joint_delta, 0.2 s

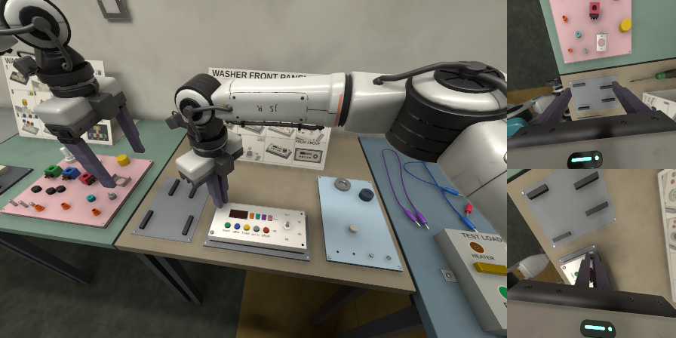R joints 98 -6 -99 72 -80 83 -155, 440 96 53, 0 0 -100, 79 -61 0, 7. L joints 126 53 -120 98 -69 87 -57, 462 305 148, 0 0 -100, 99 -10 0, 101. Torso joints 279. Base. Camera 151 3 451, 71 3 -70, 4 -100 0

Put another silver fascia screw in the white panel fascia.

R498500498500498498500493 B500500500
